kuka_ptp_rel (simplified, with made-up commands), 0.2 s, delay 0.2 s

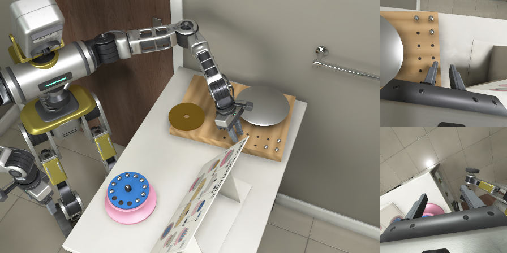R joints 127 43 -124 102 -65 79 117, 443 -210 173, 0 0 -100, -93 -36 0, 82. L joints 103 71 -108 87 78 -68 43, 521 479 103, 36 18 -92, 41 -91 -2, 28. Torso joints 405. Base. Camera 1226 -179 1307, -53 34 -77, 55 84 -1

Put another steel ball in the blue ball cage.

R: PTP_REL {A1 0.03, A2 0.04, A3 0.00, A4 0.06, A5 -0.01, A6 0.00, A7 0.02}
L: PTP_REL {A1 -3.85, A2 -4.57, A3 1.74, A4 -13.35, A5 4.17, A6 4.14, A7 -8.63}
